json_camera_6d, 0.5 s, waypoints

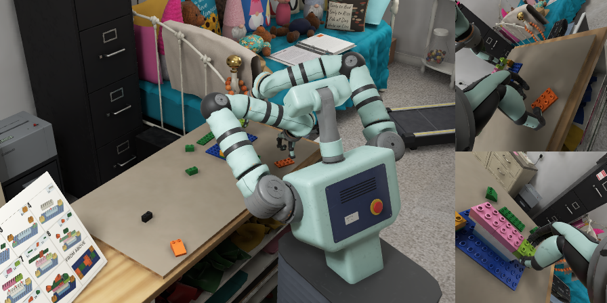R 46 -103 2085, -2 85 52, -81 -32 49, 25, tips 12 20 104, 19 58 105, 5 58 105. L 198 10 1956, 1 85 52, 46 46 -76, 27, tips 13 -12 90, 13 -67 91, 5 -36 63. Base. Camera 1092, -1 -85 -53
{"right": {"position": [0.046, -0.103, 2.085], "rotation": [-0.585, 0.415, -0.697, -0.811, -0.319, 0.491], "gripper": 0.025, "thumb": [0.012, 0.020, 0.104], "index": [0.019, 0.058, 0.105], "middle": [0.005, 0.058, 0.105]}, "left": {"position": [0.198, 0.010, 1.956], "rotation": [0.885, -0.250, 0.392, 0.465, 0.461, -0.756], "gripper": 0.027, "thumb": [0.013, -0.012, 0.090], "index": [0.013, -0.067, 0.091], "middle": [0.005, -0.036, 0.063]}, "base": [0.000, 0.000, 0.000]}

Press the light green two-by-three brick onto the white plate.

{"right": {"position": [0.046, -0.099, 2.087], "rotation": [-0.584, 0.415, -0.698, -0.812, -0.310, 0.495], "gripper": 0.010, "thumb": [0.013, 0.030, 0.102], "index": [0.019, 0.052, 0.105], "middle": [0.005, 0.053, 0.104]}, "left": {"position": [0.195, 0.020, 1.966], "rotation": [0.879, -0.257, 0.401, 0.476, 0.459, -0.750], "gripper": 0.028, "thumb": [0.013, -0.011, 0.091], "index": [0.013, -0.067, 0.091], "middle": [0.005, -0.036, 0.063]}, "base": [0.000, 0.000, 0.000]}
